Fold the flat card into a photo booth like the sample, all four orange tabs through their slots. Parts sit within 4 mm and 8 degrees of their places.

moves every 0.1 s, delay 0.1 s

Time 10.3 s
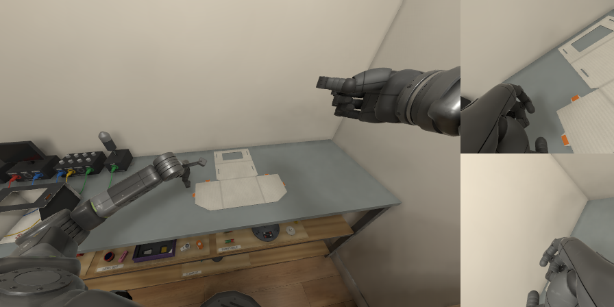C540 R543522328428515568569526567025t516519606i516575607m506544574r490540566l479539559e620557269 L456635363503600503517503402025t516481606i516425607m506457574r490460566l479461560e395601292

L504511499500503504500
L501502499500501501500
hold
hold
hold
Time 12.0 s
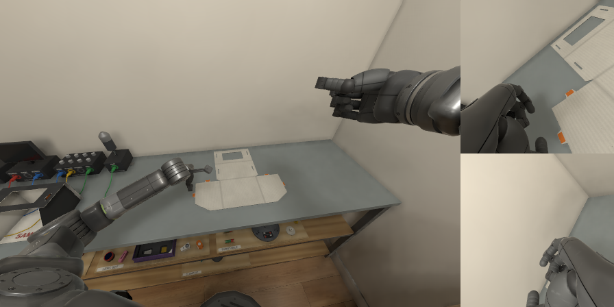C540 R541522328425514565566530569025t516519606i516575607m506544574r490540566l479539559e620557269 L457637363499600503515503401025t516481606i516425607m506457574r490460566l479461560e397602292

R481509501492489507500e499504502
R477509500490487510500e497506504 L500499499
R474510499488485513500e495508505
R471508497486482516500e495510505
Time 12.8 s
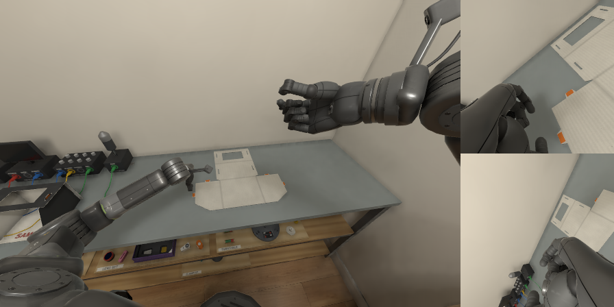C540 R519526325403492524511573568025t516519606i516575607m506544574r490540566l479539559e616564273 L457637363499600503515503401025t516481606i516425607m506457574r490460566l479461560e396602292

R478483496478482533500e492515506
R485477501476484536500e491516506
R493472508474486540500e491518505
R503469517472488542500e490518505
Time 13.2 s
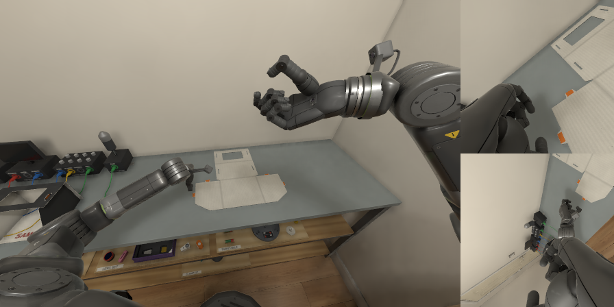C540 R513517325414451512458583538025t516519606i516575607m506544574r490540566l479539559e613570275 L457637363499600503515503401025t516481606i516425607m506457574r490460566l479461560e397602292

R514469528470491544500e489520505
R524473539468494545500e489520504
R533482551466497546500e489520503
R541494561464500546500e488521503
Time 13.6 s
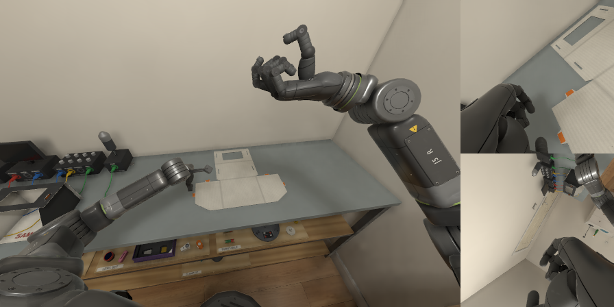C540 R523505341454419536413550502025t516519606i516575607m506544574r490540566l479539559e609577277 L457637363499600503515503401025t516481606i516425607m506457574r490460566l479461560e397602292

R547511569461503545500e487522503
R551528574459505544500e487522502
R550547574458506542500e487520501
R547565570457507539500e487519500
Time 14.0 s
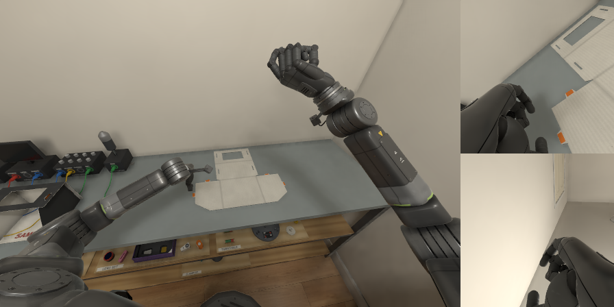C540 R544515372503438578401490496025t516519606i516575607m506544574r490540566l479539559e604585278 L457637363499600503515503401025t516481606i516425607m506457574r490460566l479461560e397602292

R543582564454508537500e487519500
R539594554454509536500e487519500
R531604542453509533500e488516499
R525609529454509531500e489514499
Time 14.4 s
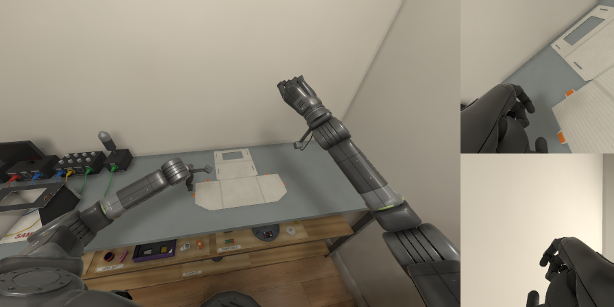C540 R560554396528504596417450527025t516519606i516575607m506544574r490540566l479539559e599592278 L457637363499600503515503401025t516481606i516425607m506457574r490460566l479461560e396602292

R520609516454509529500e490511499
R517607504455510528500e492509500
R515598493457511527500e494505501
R515590485459513526500e496503501
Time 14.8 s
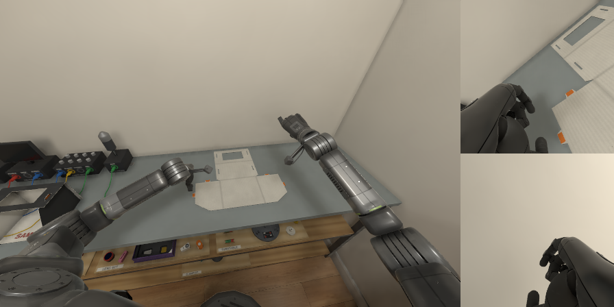C540 R567600398525568569444452568025t516519606i516575607m506544574r490540566l479539559e596596278 L457637363499600503515503401025t516481606i516425607m506457574r490460566l479461560e396602292

R513574480464514523500e497500502
R512559477469514519500e498498502
R512547476472513516500e499497502
R511536478477512513500e500497503
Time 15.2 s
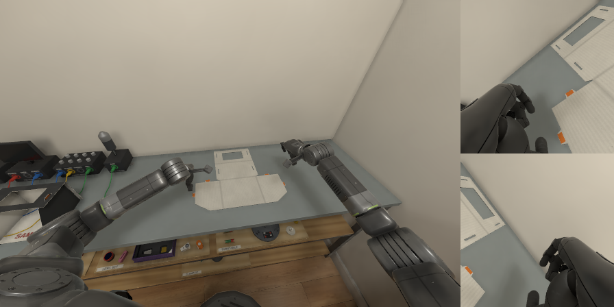C540 R571628388510596527471477593025t516519606i516575607m506544574r490540566l479539559e595596278 L457637363499600503515503401025t516481606i516425607m506457574r490460566l479461560e396602292

R508528481481510511500e500497503
R506520485486509508500e499497502
R505512489490506505500
R503506493495503503500
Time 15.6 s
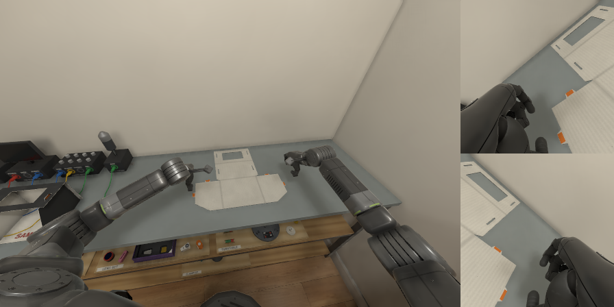C540 R573637381500600505484495599025t516519606i516575607m506544574r490540566l479539559e595595279 L457637363499600503515503401025t516481606i516425607m506457574r490460566l479461560e396602292

R501501497498501501500
hold
hold
R501499499
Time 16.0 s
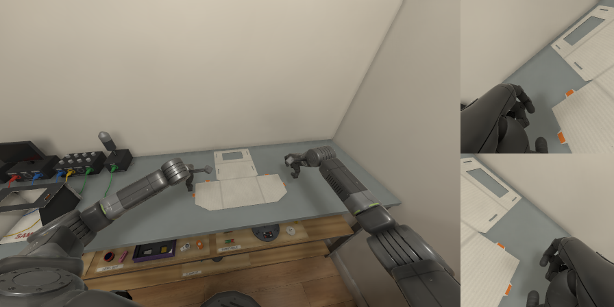C540 R573638380500600503485497599025t516519606i516575607m506544574r490540566l479539559e595595279 L457637363499600503515503401025t516481606i516425607m506457574r490460566l479461560e396602292

hold
R501511499t500501500 L499511499i500501500
R501531498t500502500i500497500m500500499r500501499l500500499 L496531499t500497499i500503499m500500499r500500499l500500499
R501548498m500499500r500501500l499500500 L494548498t500498500i500503500m500499500r500499500e498510487
R502552499t500501500i500499500 L493553498i500501500m500500499e499511487
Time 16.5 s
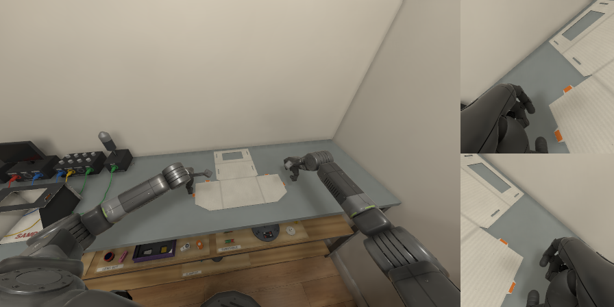C540 R574649380500600503485497599023t516521606i517573607m506544574r490540565l479539559e592598278 L456648363499600503515503401022t516479606i517428607m506456574r490460566l479461559e396604289

R501543499t500504499i500497499m500500498r500500499l500500499 L495544499t501496499i501504499m500500498r500500498l500500498e501510490
R501529499t500499500i500499500m500501500r500500501l501500500 L498531499t500501500i500500501m500501500r500501500l500500501
R501517499t500502500i500496500m500500499r500500499 L500517499501500500500t500498500i500504500r500500499l501500500
R501508499t501499501i500501501m500500502r500500501 L501508499t500500501i499499501m500500502r500500501l501500501
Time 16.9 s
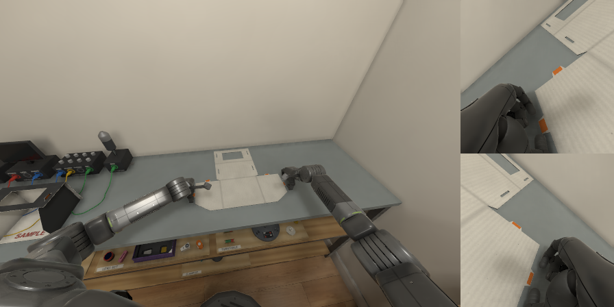C540 R574662380500600503485497599020t516522606i517571607m506544573r490540566l479539559e587601279 L454662363499600503515503401019t516478606i517430608m506457573r490460565l479461559e397608285

R499503498t500503500i500498500m500499500r500500499 L502502499i500499500
R497500498t501500500i500501500m500500501r500500501 L504500499
R495500498 L506500500
R495500499i500500501 L506500500i500501500
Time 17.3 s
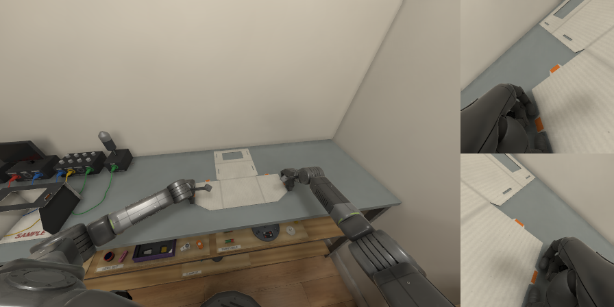C540 R573663380500600503485497599019t517523606i517571607m506543574r490540566l479539559e587602279 L455663363499600504514504401019t516477606i517429608m506456575r490460566l479461559e398608286

Rt501504500i501495500 L504500500t502496500i501505500
R499500499 L503500499
R499500499i501495500 Li501505500
Rt501503501i499500500 Li500505500
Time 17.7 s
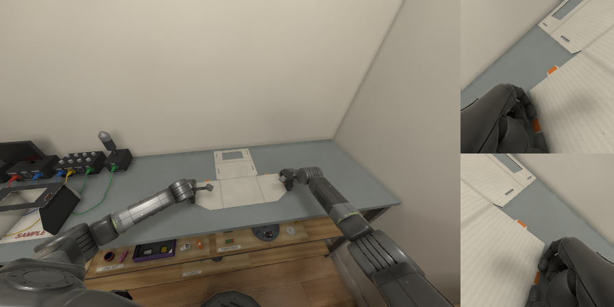C540 R572663380500600503485497599015t516525606i518567608m506543574r490540566l479539559e586602279 L456663363499600504515504401015t516475606i518433608m506456575r490460566l479461559e399609286

Li500505500
Rt502503500 Lt502497500i499500500
R499500499t502503500 Lt502496500i500499500
Rt502504500i500499500 Lt502496500
Ri500499500 Lt502496500i500499500
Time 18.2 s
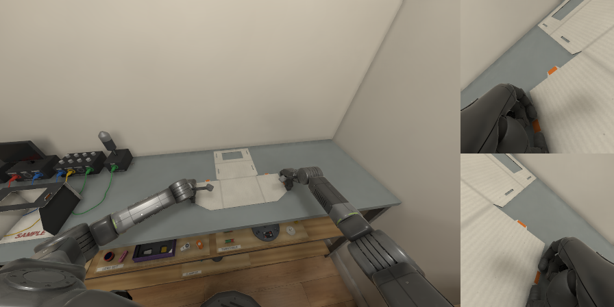C540 R572663380500600503485497599013t516528606i517568608m506543574r490540566l479539559e586602279 L456663363499600504515504401012t516472606i517434608m506456575r490460566l479461559e399609286

Lt501500500i500502499
Rt502503500 Lt502497499i501505498m500500498r500500499l500500499
Lt502494498i501508497m500500497r500500497l500500497
Rt502499500 Lt502493498i501509497m500500497
R499498499t502501499i501496499m500500499r500500499 L502498499m500500497r500500497
R498490499501500498500t502504498i501493497m500500497r500500497l500500498 L503490499500500502500m500500497r500500497l501499498
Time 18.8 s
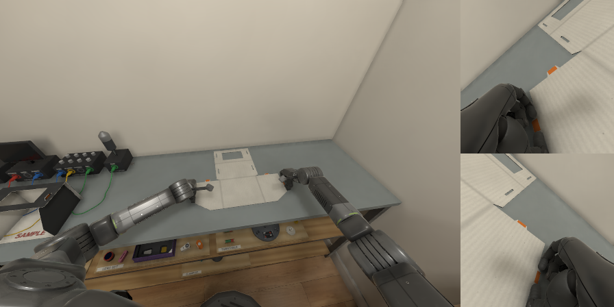C540 R572663380500600503485497599012t516529606i517568608m506543574r490540566l479539559e586602279 L456663363499600504515504401012t516472606i517434608m506456572r490460563l479461557e399609286

R497480499501500496500t502507497i501492496 L504480499499500504500t502492497m500500497l501499498
R495473498501501495500m500500497r500500497l501500497 L507472500499500505500m500500497r500500497l501499498
R492470497501501495500t502508497i501492497m500500497r500500497 L509470499499500506500m500500497r500500497l500500498
R488469497502500494500m500500497l501500498 L513469500499500507500
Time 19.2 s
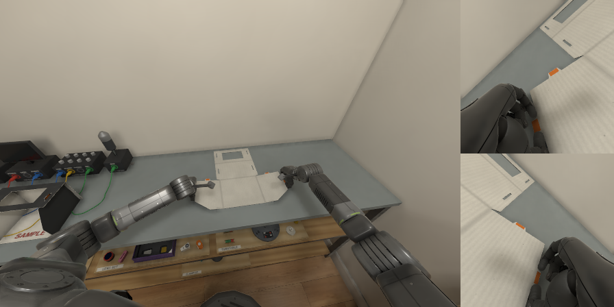C540 R571656380505600504486497599012t516529606i517567608m506544571r490540563l479539557e589601277 L457656363494600503515503401012t515472607i517434608m506456568r490460560l479460554e400608290

R485468497502500493500m500500497r500500497l500500498 L516468501499500507500m500500497r500499498l500500498
R481469497501500492500m500500497r500500497l500500498e501491506 L520468502499500507500
R478472496501500493500 L523471502499500507500
R476474496501500493500m500500497r500501497l500501498 L525474502499500507500m500499498r499499499l500499499
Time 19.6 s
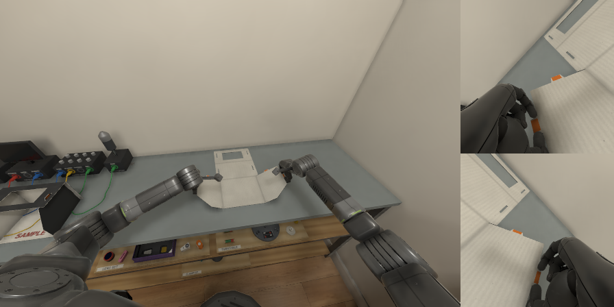C540 R566644379515599506486496599012t515529606i517567608m506544567r491540560l479539554e590598279 L462644364484599501515504401012t515472607i517434608m506456565r491459558l479460552e408608298

R476479495501500494500 L525478502499500507500
R477483496500500494500 L523483502499501506500
R483490496500500496500m500501498r499501499l500501499 L518489501499500504500t503492497r500499499l500499499
R495499498499500499500 L505498499499500501500e504497504
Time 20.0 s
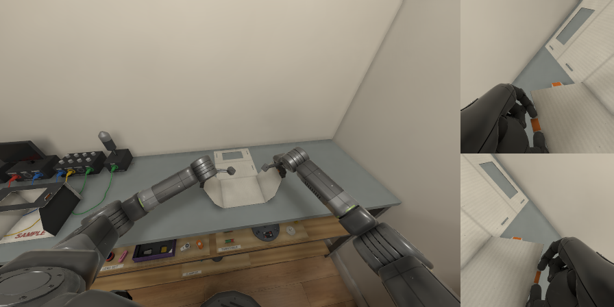C540 R558636378524597508486496599012t515529606i517567608m506544564r491541557l479540552e587597282 L470635365476597501515504401012t515472606i517434608m506455563r490458557l478459551e418607305

R508508500499499503500 L492508497500500498500
R519517502499499506500m500501499r500501499l500501499 L481517495500501495500
R523523502499500507500 L477523495501501493500
R522527502499500508500 L478526495501501492500
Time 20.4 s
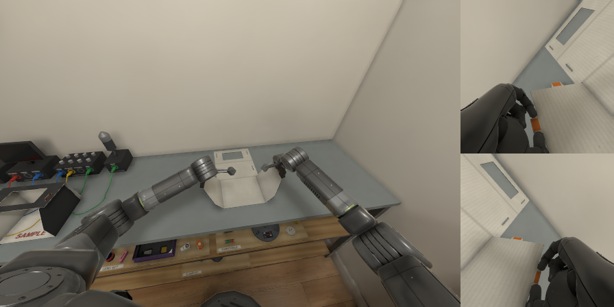C540 R562639379520598507485496599012t516529606i517567608m506545563r490542557l478542551e589598280 L466639365479598501515504401013t515472606i517434608m506455563r490458556l478458551e410607300

R518526501499500507500t502505498i501494498 L482525496501500493500t502494498i501506498r500499500
R512520500499499505500t500502499i500498499 L489518497500500495500t500498499i500502499r500499500
R505512499499499503500t500499500i500501500 L495511498500500497500t500501500i500499500r500501500
R502505499t500498500i500502500 Lt500502500i500498500r500501500
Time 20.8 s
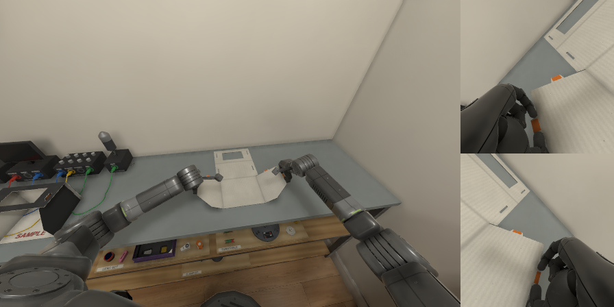C540 R569648380512599506485496599013t515529606i517567608m506545562r490542556l478542551e590600278 L460648364487599502515503401013t515472606i517434608m506455563r490457556l478458551e404608293

R501498499t500497500i500502500 L499498498t500503500i500497500
R505483500t500496501i500503500 L496483497t500503500i500497500
R510470500501500501500t500493500i499507500m500499503r500499502l500499501 L491470497501500500500t499507501i499493500m500501502r500500502l500501501
R512465498502500503500t500493501m500499506r500499504l501498505 L490465495503500498500t500506500m500501506r500500504l500502503
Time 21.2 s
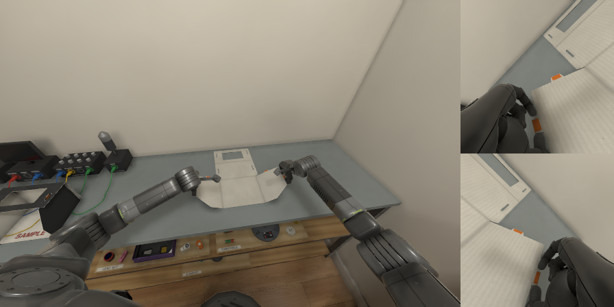C540 R570645380511599505485496599017t515525607i517570608m506545562r490542556l478542551e592598278 L458645363488599502515504401017t515476606i517431608m506455563r490458556l478458551e401606293

R508471494503500505500t501495500l500499503 L494471493504501496500t501504500m500502507r500501503l501502506e484487497
R505482495i500501500m500500506r500499506l501498504 L498483494m500501507r500501506l500500504
Rm500500506l501498503 L500492497m500500505l500501503
Rm500499505r500499505l501498503 Li500500499m500499504r500501504l500500502
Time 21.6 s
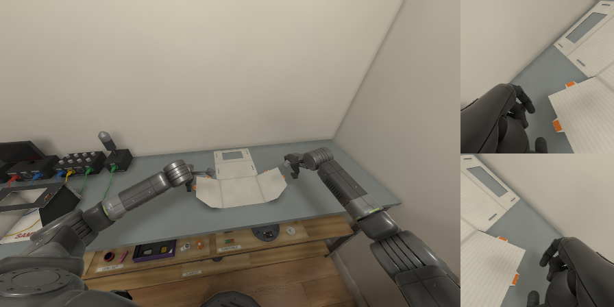C540 R572636379506599508485493599025t516519607i516575608m506544570r490541562l479540556e596597277 L456636362492600506514507401024t516481607i516425608m506457571r490459562l478460556e397602293

Rr500500502l500500502 Lr500500502
R500499499r500500502 Lr500500502l501500502
Rt500499501i500501502m500500502l500500501
Rt501495509i500508511m499501514r500498505l500499502
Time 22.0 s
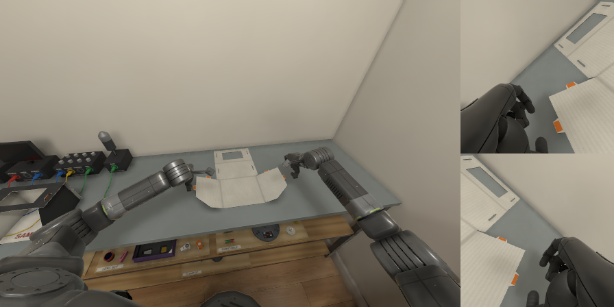C540 R572636379506599508485493599025t516519607i516575608m506543574r490540565l479539558e596597276 L456636362492600506514507401024t516481607i516426607m506456574r490460565l479460558e397602292

Rt502484516i502520516m498515536r499500526l502496514 Ll500500501
Rt501475515i503526513m498545547r497530552l499512541
Rt501474508i505520505m499554536r497557551l494546547
Rt499483501m500546516r498565528l491567528 L501499499
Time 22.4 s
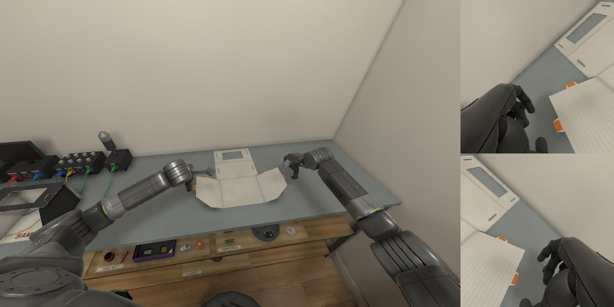C540 R572636379506599508485493599070t518499624i518600625m504569619r489550607l480539588e596597276 L456636362492600506514507401024t516481607i516425607m506456574r490460566l479461559e397602292

Rt497493499i502503499m500525502r500537505l492555504
Rt497498499m500512499r500518497l499524494
Rt498502501i500501500m500501500r500504499l501505497 Lt500501500i500499500
R502499495499503503500t499510501i500495500m500493500r500496499l501493503 L500499503500500499500t499507504i499494504
